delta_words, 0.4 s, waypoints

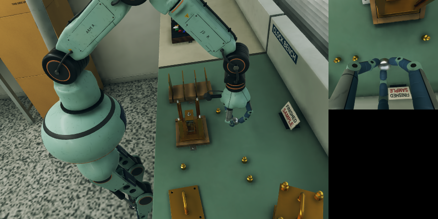R 142 658 629, 0 100 -1, 59 1 80, 26, tips 0 -18 146, 20 12 146, -18 11 146. Base. Camera 755, -11 66 74, 99 17 0

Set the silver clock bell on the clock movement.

R left 92 up 72 away 33 cw 15 close 14t500510495i487491494m514492494 B500500500
